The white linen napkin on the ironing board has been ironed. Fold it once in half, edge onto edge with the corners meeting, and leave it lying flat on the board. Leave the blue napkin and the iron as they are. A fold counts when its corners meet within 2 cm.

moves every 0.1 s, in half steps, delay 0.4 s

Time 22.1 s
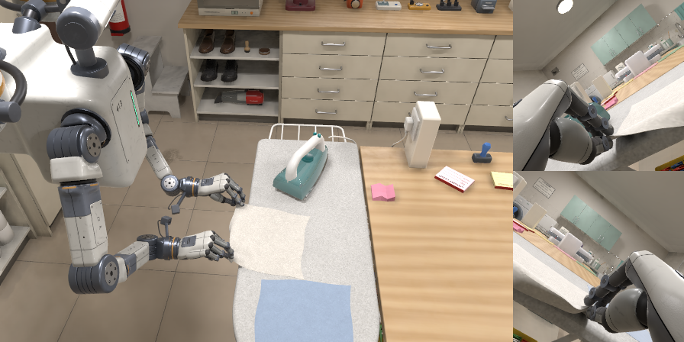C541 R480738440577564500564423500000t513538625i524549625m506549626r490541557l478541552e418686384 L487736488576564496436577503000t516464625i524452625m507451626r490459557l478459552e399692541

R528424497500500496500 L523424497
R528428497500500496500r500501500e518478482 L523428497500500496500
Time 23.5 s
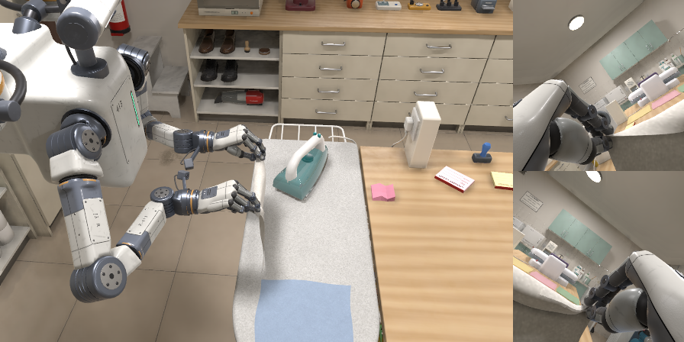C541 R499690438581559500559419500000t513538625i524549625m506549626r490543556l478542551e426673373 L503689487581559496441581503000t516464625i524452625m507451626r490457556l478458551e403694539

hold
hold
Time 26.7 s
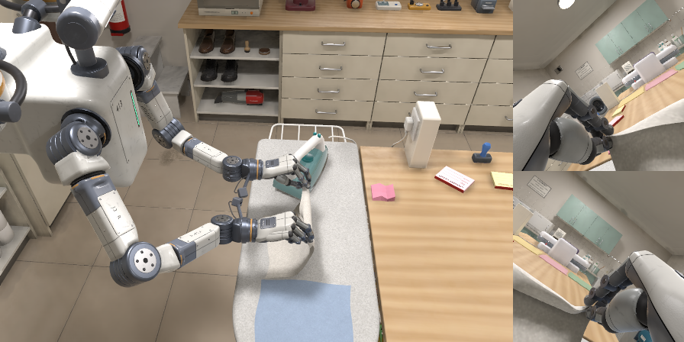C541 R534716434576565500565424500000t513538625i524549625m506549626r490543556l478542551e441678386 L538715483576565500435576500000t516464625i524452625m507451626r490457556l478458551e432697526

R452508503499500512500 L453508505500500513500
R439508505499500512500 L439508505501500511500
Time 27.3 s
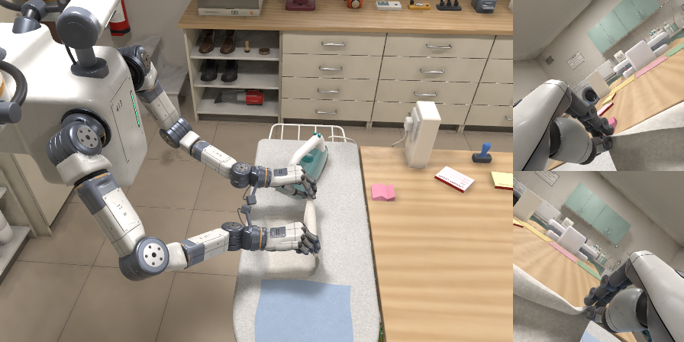C541 R536725434570571500571430501000t513538625i524549625m506549626r490543556l478542551e442679389 L540724483570571500429570500000t516464625i524452625m507451626r490457556l478458551e435696525

R462540504500500504500 L462538504
R467542502500500504500 L465542502500500504500
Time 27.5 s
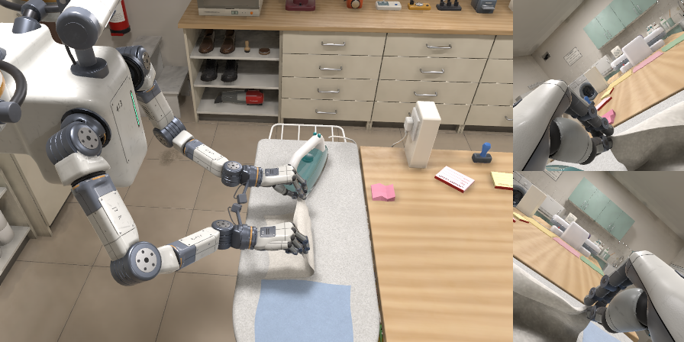C541 R529727435568574500574432501000t513538625i524549625m506549626r490543556l478542551e439679386 L533725483568574500426568500000t516464625i524452625m507451626r490457556l478458551e430697528

R480526501 L479528502
R494508501
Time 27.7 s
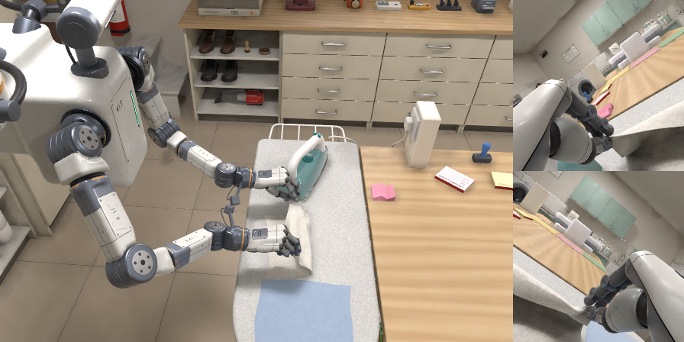C541 R524730435566575500575434500000t513538625i524549625m506549626r490543556l478542551e437680385 L528728484566575500425566500000t516464625i524452625m507451626r490457556l478458551e425698528

L500502500
hold
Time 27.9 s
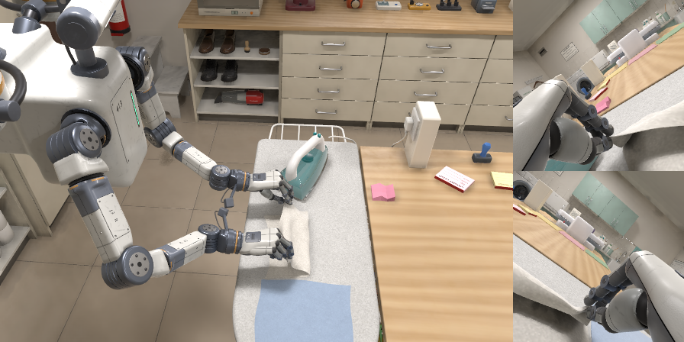C541 R518736436565576500576435500000t513538625i524549625m506549626r490543556l478542551e434683386 L522733484565576500424565500000t516464625i524452625m507451626r490457556l478458551e421698528

hold
hold
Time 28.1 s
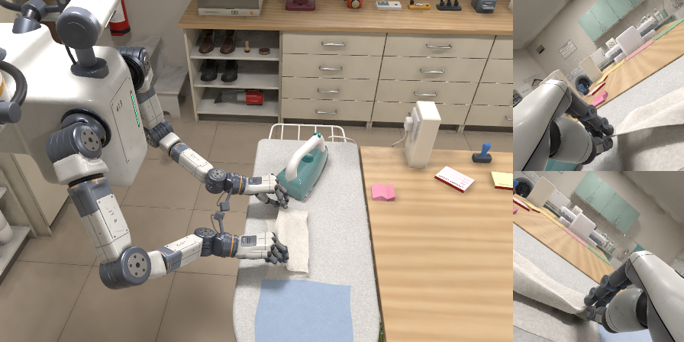C541 R517737436564577500577436500000t513538625i524549625m506549626r490543556l478542551e434683386 L521736484564577500423564500000t516464625i524452625m507451626r490457556l478458551e420698529

R489502483499500503500 L484502486501500502500
R479506468 L467506472
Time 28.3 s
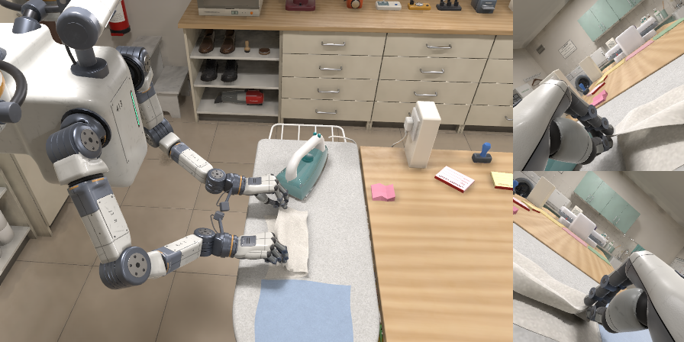C541 R517738436564577500577436500000t513538625i524549625m506549626r490543556l478542551e434683386 L521736484564577500423564500000t516464625i524452625m507451626r490457556l478458551e420698529

R476508467499500503500 L464508469499500503500
R481508476499500503500 L470508477499500503500e492500497
R485510485500500504500 L477510487500500504500e497498504
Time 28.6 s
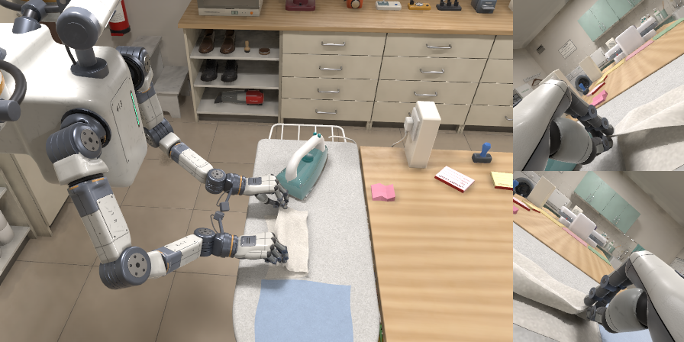C541 R516738436564577500577436500000t513538625i524549625m506549626r490543556l478542551e434683386 L520736484564577500423564500000t516464625i524452625m507451626r490457556l478458551e420698528

R486512494 L482512496e495500503
R488514504 L487514505e494500505
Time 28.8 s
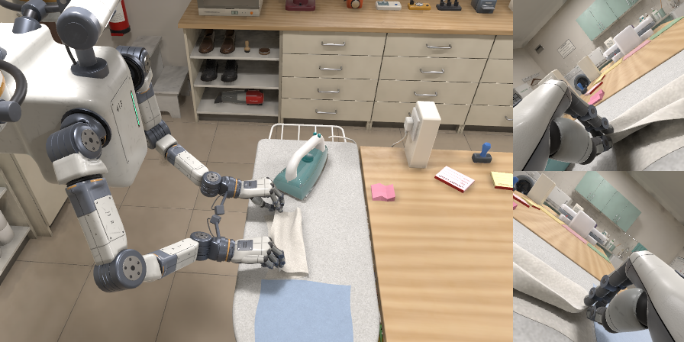C541 R514738431563577500577437501000t513538625i524549625m506549626r490543556l478542551e432682384 L516737480563577500423563500000t516464625i524452625m507451626r490457556l478458551e418698527

R491514509 L490516512
R496508509 L496510509
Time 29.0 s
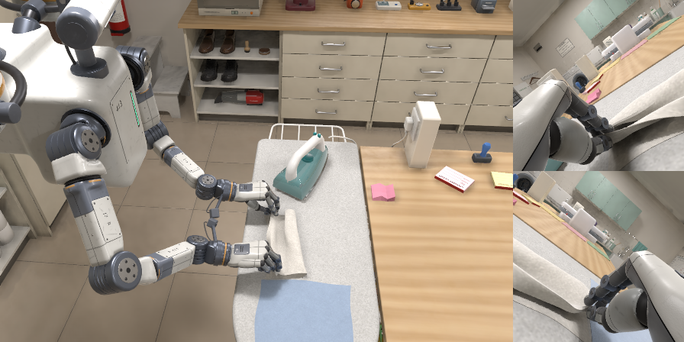C541 R512739429562578500578438501000t513538625i524549625m506549626r490543556l478542551e430681382 L513738478562578500422562500000t516464625i524452625m507451626r490457556l478458551e417698526

hold
R500502500
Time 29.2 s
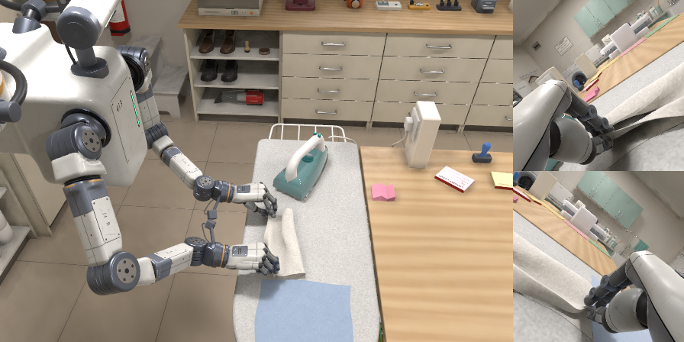C541 R510741429561579500579439500000t513538625i524549625m506549626r490543556l478542551e429681381 L511739478562579500421562500000t516464625i524452625m507451626r490457556l478458551e417698527

hold
hold
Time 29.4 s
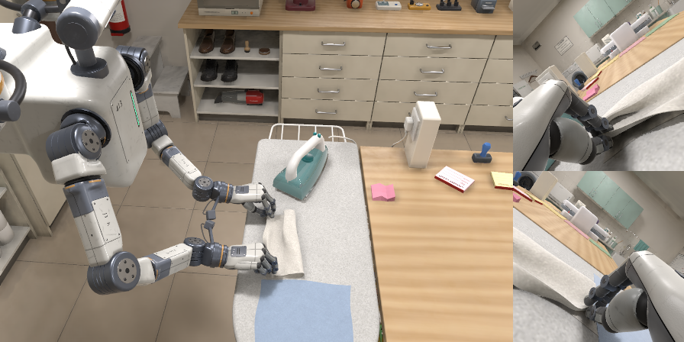C541 R509742430562579500579438501000t514538625i524549625m506549626r490543556l478542551e429682382 L510741479562579500421562500000t516464625i524452625m507451626r490457556l478458551e416698528

Rt502513496i499495498m500495497r500500501l500499501 Lt500487496i498504499m499505497r500501501l501501501
Rt502504498i500503500m500503499r500498503 Lt500495497i500493501m499497498r500502504l501502503
Rt501496499i500511501m500510499r500497506l501497505 Lt499502499i500490500m499489499r500502508l501503506
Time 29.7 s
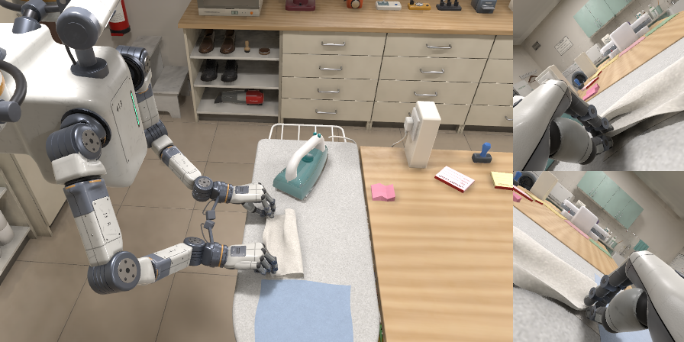C541 R509742430562579500579438501000t514538625i524549625m506549626r490543556l478542551e429682383 L510741479562579500421562500000t516464625i524452625m507451626r490457556l478458551e416698528

Rt501494499i500510499m500511499r500498505l501498505 Lt499504499i501487500m500488499r500501505l500501505
Rt500492500i500510500m500510500r500499504 Li500489500m500490501l500501503
Rt500496500i500504499m500504500l500500502 Li500494500r500500502l500500502
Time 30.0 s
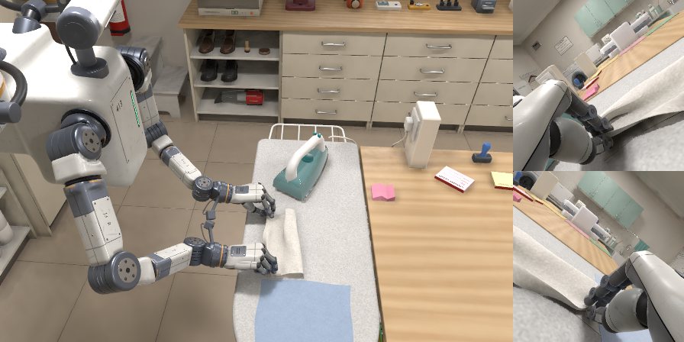C541 R509742430561579500579439501000t514538625i524549625m506549626r490543556l478542551e429682383 L510741479562579500421562500000t516464625i524452625m507451626r490457556l478458551e416698528

Ri500502500r500500502l500500502 Lm500499500
Rt500499500i500501500m500501500r500500502 Lt500501500i499499500m500499500r500500502l500500502
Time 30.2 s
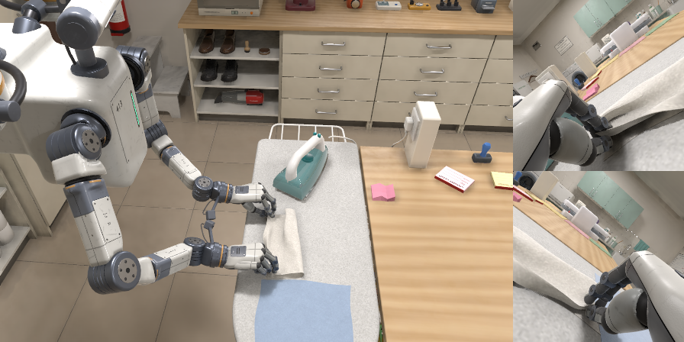C541 R509742430561579500579439501000t515539624i524553626m506553625r490541559l478540553e429682383 L510741479562579500421562500000t516462624i524448626m506448625r490459560l479460554e416698528

R491498500r500500502l501500502 L489498501r500500502
R478496500t500497500i500503500m500502500r500500502l501500502e495494491 L476496501t500503500i500498500m500498500l501500501
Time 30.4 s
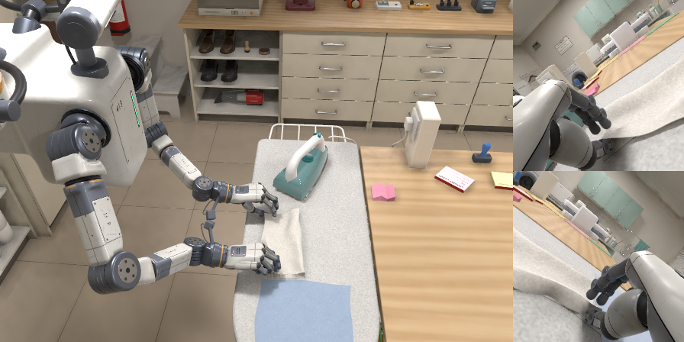C541 R509742430561579500579439501011t515534624i524560625m506561625r490540562l478539556e429682383 L510741480562579500421562500012t515466624i525440625m506440625r490459563l478460557e416698528

R463494503m500502500 L465494502i500498500m500498500r500501501
R457490504t500497500m500502500 L456490503t500503500i500498500m500498500
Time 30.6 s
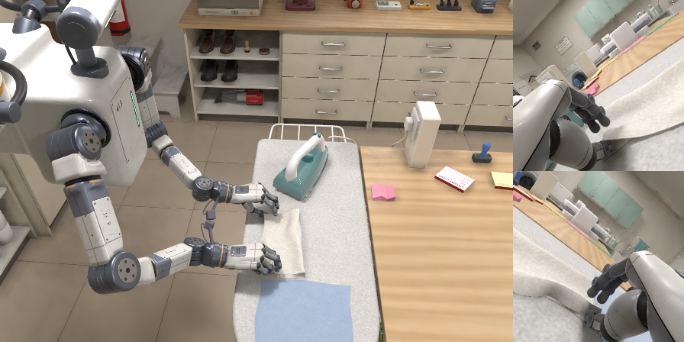C541 R509742430561579500579439501014t515532624i524561625m506562625r490540564l478539557e429682383 L510741480562579500421562500014t515467624i524439625m506438625r490459564l478461558e416698528

R457472504500500491500t500494500i500505500m500506500 L457470504503500492500t500506500i500494500m500494500
R463444503499500480500t500497500i500503500m500503500 L465444502501500481500t500502500i500498500m500498500
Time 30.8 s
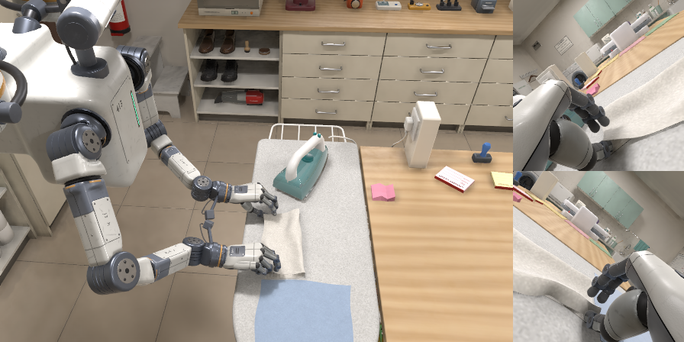C541 R508742430561579500579439501016t515532624i524562625m506563625r490540565l479539559e429682382 L509741480562579500421562500016t515468624i523438626m506438625r490459565l478461559e415698528

R470422502500500475500t500491500i500509500m500509500 L471422501499500473500t500509500i500491500m500491500
R478410500499500473500 L478410500499500473500
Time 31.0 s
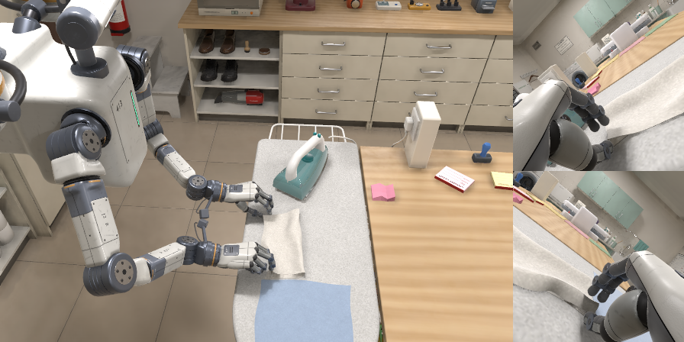C541 R503741431561579500579439500019t515530624i524564625m506564625r490540566l479539560e428681381 L505740480562579500421562500019t515470624i524436626m506436625r490460566l479461559e412698529

R482404500499500473500e491478475 L484404499500500475500
R488402502500500475500 L488402499500500475500
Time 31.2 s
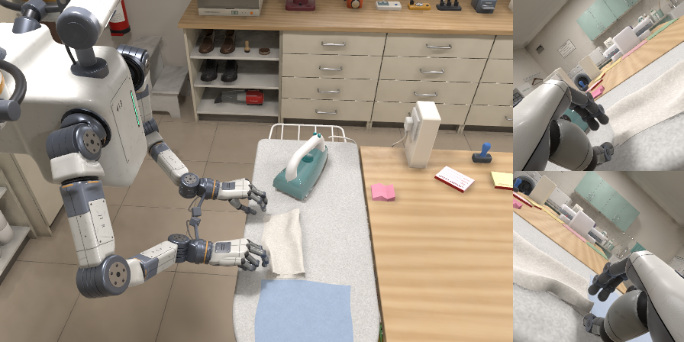C541 R499737431565576500576435501025t515527624i524567625m506567625r490540566l479539560e425681379 L500735480565576501424565500025t515473624i524433626m506433625r490460566l479461559e408697531

R494428501500500482500 L494430501501500481500
R497472499 L498474501
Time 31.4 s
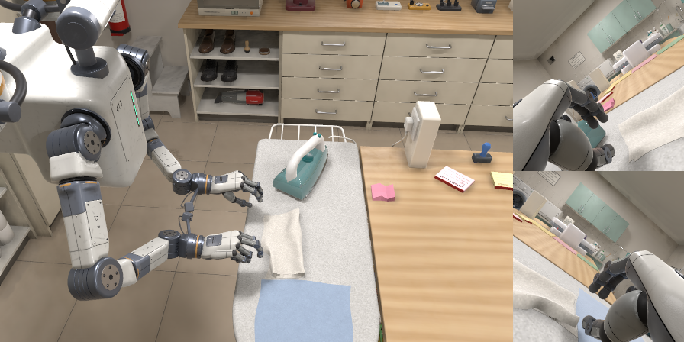C541 R496725431574568500568426500036t515521624i524572625m506573625r490540566l479539560e421678376 L497723481574567500433574500036t515478624i524428626m506428625r490460566l479461559e404695535

R500496500501500497500
L502500499
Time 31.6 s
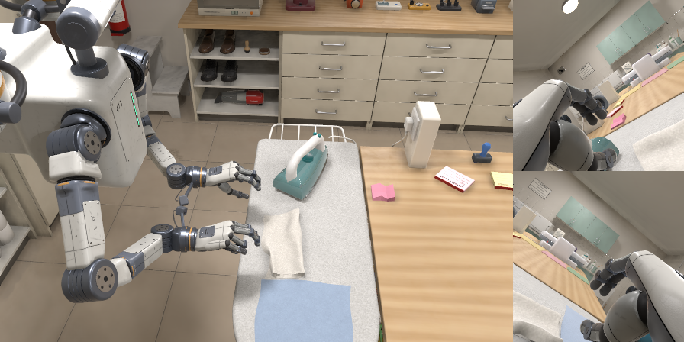C541 R494717431578562500562422500040t515520624i524574625m506574625r490540566l479539560e421677374 L496715481578562500438578500039t515480624i524426626m506426625r490460566l479461559e403695536

R503500501t500498500i500503500m500502500 Lt500502500i500498500m500498500
R530512502500498504500t500492500i500508500m500508500 L524514494498500505500t500508500i500492500m500492500
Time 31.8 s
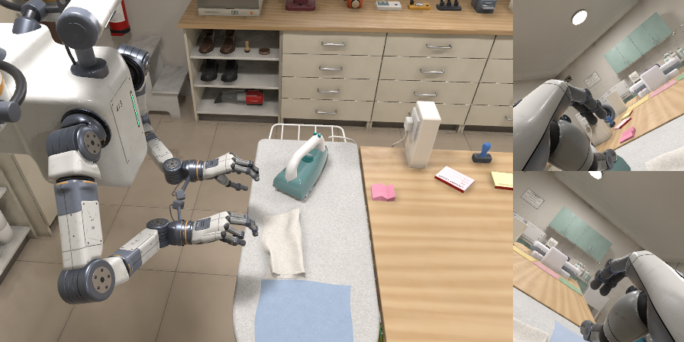C541 R494710431581558499558419501040t515519624i524574625m506575625r490540566l479539560e420675372 L495708481582558500442582500040t515480624i524426626m506426625r490460566l479461559e402694537

R569532502500498513500 L558534485499500512500
R587544502500500518500 L573544484499500516500
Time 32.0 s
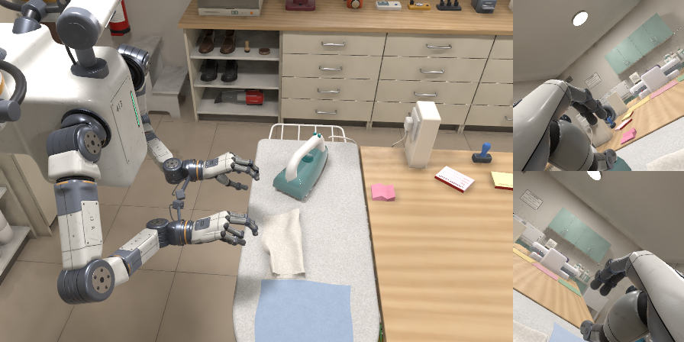C541 R494710431582558500558418500040t515519624i524574625m506575625r490540566l479539560e420675372 L495708481582558501442582500040t515481624i524426626m506426625r490460566l479461559e402694537

R584544501500500518500 L571546485499500519500
R571544501500500518500e543506522 L559544487499500519500e549510469
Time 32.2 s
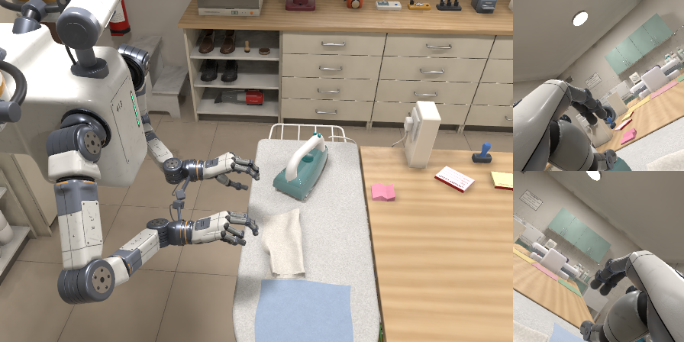C541 R495710431581558500558419500043t515518624i524576625m506576625r490540566l479539560e420675372 L496709481581558500442581500042t514481624i524425626m506425625r490460566l479461559e402694537

R559544501500500518500e541502522 L552544491499500519500e548506475
R549546499501500515500 L545548495499500516500e550502487
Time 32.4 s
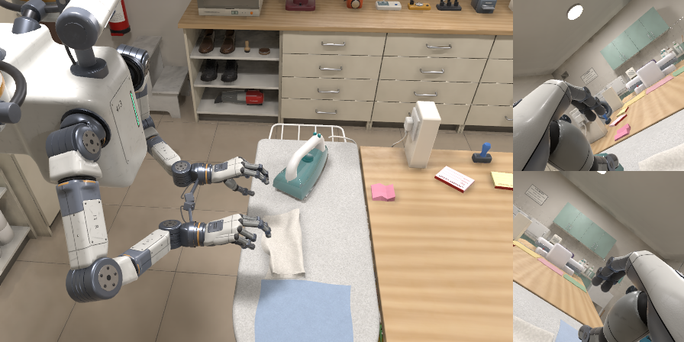C541 R504715432578563500563422501054t514512624i524581625m506582625r490540566l479539560e423676374 L503713479578562500438578500054t514487624i524419626m506419625r490460566l479461559e406696534

R541548496500500509500 L538550496500500509500e552498495
R530548498500500504500 L529548499e539498493
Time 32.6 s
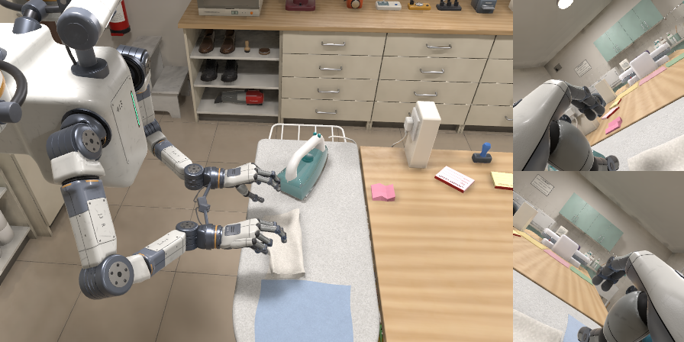C541 R512720432574567500567426501056t514511624i524582625m506583625r490540566l479539560e428678377 L511718477574567500433574500056t514488624i524418626m506418625r490460566l479461559e411698530

R520542499 L520542499e524500490
R511534499 L512534498498500501500
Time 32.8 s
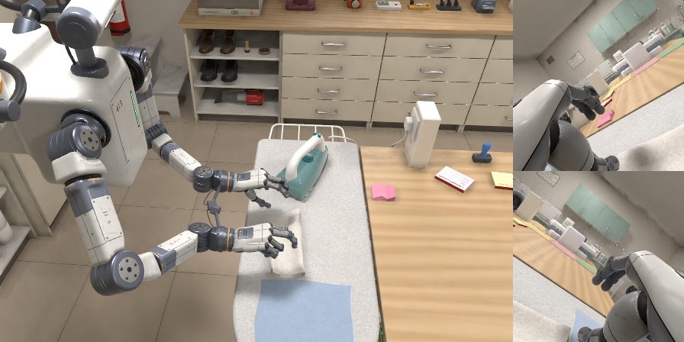C541 R519727432569573501573431500056t514511624i524582625m506583625r490540566l479539560e434678381 L517725476568573500427568500056t514488624i524418626m506418625r490460566l479461559e419698526

R506528499 L506528499
R503518501 L502518499
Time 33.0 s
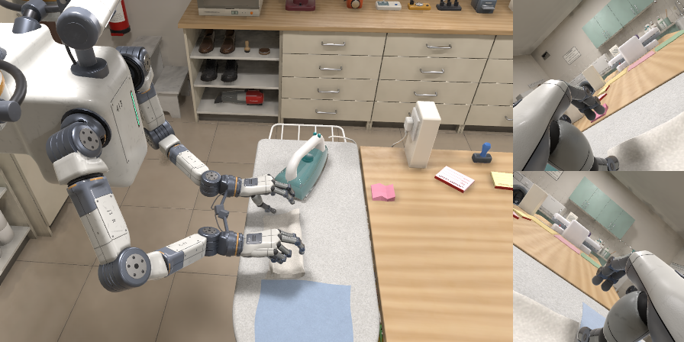C541 R522731432568574501574432501056t514511624i524582625m506583625r490540566l479539560e435679382 L520729476568574501426568500056t514488624i524418626m506418625r490460566l479461559e422698526

R500508500
hold
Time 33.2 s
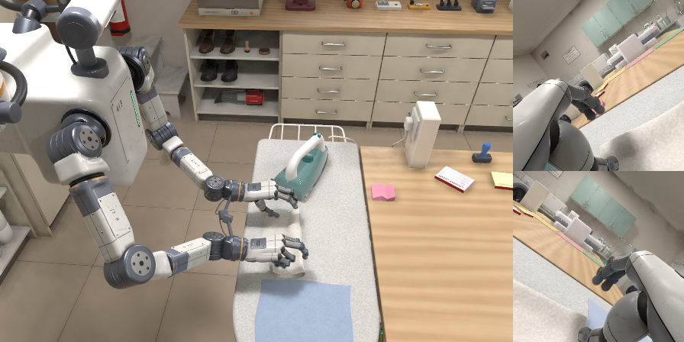C541 R524735432567574501574433500056t514511624i524582625m506583625r490540566l479539560e437681385 L522734476567574500426567500056t514488624i524418626m506418625r490460566l479461559e425698525

hold
hold
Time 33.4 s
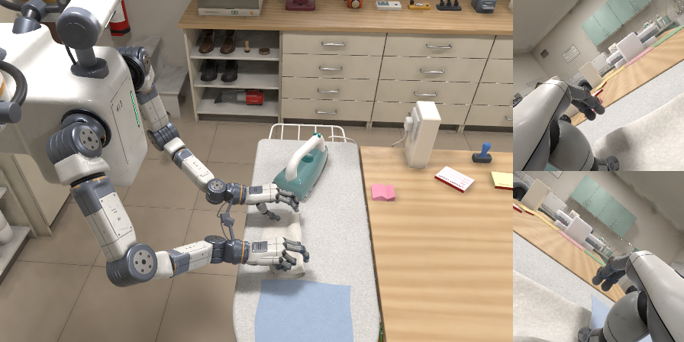C541 R525738431567574501574433501056t514511624i524582625m506583625r490540566l479539560e437682387 L522736476567574500426567499056t514488624i524418626m506418625r490460566l479461559e426698524

R500500500 L501502502
R500502500
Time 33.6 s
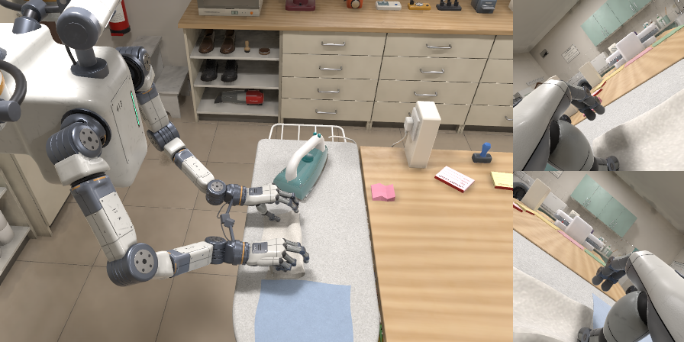C541 R525738432567574501574433501056t514511624i524582625m506583625r490540566l479539560e437682388 L522737475567574500426567499056t514488624i524418626m506418625r490460566l479461559e426698524

R500506500 L500502500
R500506500
R500506500
R500508500t501499500 L500502500
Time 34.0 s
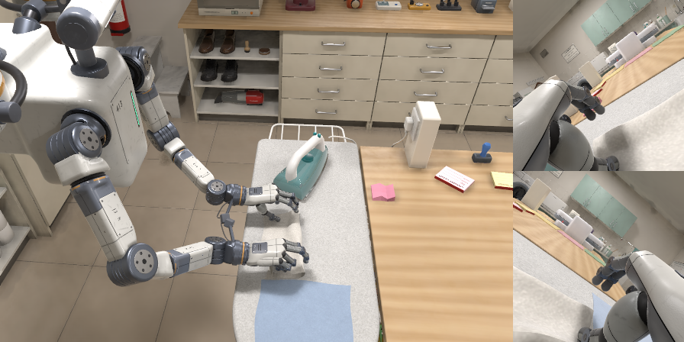C541 R525738432567574501574433501056t514511624i524582625m506583625r490540566l479539560e437682388 L522737476567574500426567499056t514488624i524418626m506418625r490460566l479461559e426698524

hold
Rt501497500
